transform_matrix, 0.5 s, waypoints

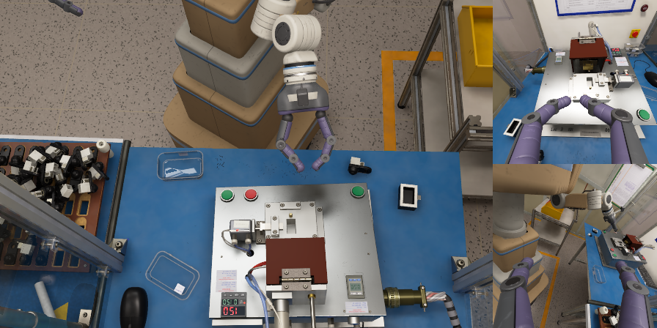R 324 -87 278, -31 85 -43, 78 49 40, 126, tips 0 -74 146, 0 74 147. L 377 470 201, 68 54 -50, 61 -79 -3, 13, tips 0 16 145, 0 -14 145. Camera 691 625 1063, -27 -27 -92, -56 83 -8
right matrix: -0.548 0.775 -0.315 0.324 0.209 0.491 0.846 -0.087 0.810 0.398 -0.431 0.278; gripper: 0.126; thumb: 0.000 -0.074 0.146; index: 0.000 0.074 0.147
left matrix: 0.410 0.610 0.678 0.377 0.283 -0.792 0.541 0.470 0.867 -0.029 -0.497 0.201; gripper: 0.013; thumb: 0.000 0.016 0.145; index: 0.000 -0.014 0.145

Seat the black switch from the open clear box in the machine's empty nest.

right matrix: -0.548 0.775 -0.314 0.324 0.210 0.491 0.845 -0.087 0.810 0.398 -0.432 0.278
left matrix: 0.187 0.612 0.769 0.298 0.088 -0.790 0.607 0.522 0.978 -0.046 -0.201 0.150; gripper: 0.000; thumb: 0.000 0.011 0.145; index: 0.000 -0.009 0.144
